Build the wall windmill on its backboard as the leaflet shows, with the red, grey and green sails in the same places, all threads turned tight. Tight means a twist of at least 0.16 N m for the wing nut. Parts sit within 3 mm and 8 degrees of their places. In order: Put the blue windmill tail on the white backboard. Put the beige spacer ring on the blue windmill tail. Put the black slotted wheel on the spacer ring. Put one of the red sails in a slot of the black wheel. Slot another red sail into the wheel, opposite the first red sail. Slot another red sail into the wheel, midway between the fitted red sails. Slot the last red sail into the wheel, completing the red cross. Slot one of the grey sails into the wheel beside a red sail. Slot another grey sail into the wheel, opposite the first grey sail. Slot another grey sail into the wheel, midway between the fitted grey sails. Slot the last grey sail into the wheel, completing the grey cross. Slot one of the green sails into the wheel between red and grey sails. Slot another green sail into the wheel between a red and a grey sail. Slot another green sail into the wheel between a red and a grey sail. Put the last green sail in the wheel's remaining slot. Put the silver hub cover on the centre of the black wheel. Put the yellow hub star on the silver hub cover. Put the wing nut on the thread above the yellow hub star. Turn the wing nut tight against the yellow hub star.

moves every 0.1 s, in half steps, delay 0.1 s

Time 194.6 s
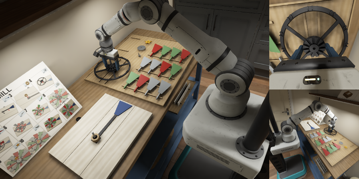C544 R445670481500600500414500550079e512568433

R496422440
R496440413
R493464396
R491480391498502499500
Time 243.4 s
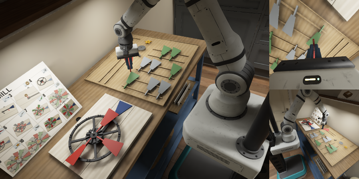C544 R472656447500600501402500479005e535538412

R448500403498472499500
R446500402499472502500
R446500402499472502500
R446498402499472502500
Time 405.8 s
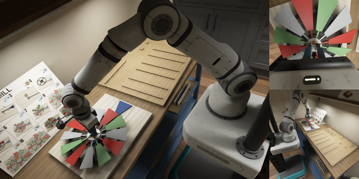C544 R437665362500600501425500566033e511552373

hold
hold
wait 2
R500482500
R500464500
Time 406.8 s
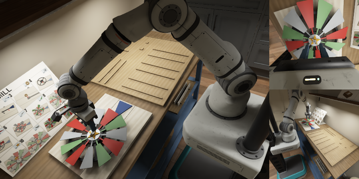C544 R439650362500600501425500566045e518545374

R525450503
R521466503
R510484503
hold
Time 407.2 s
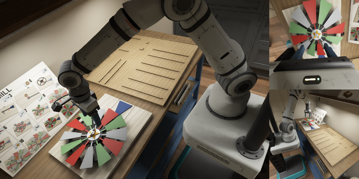C544 R443642363500600501425500566070e524541375

R500500500
hold
hold
hold
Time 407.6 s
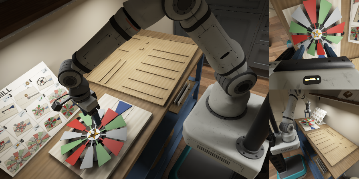C544 R443642363500600501425500566070e524541375

hold
hold
hold
hold
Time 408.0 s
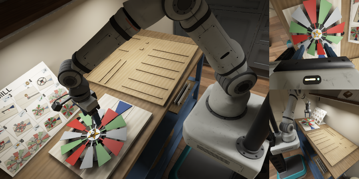C544 R443642363500600501425500566070e524541375

hold
hold
hold
hold
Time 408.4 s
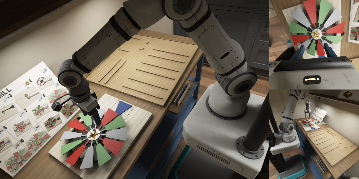C544 R443642363500600501425500566070e524541375

done
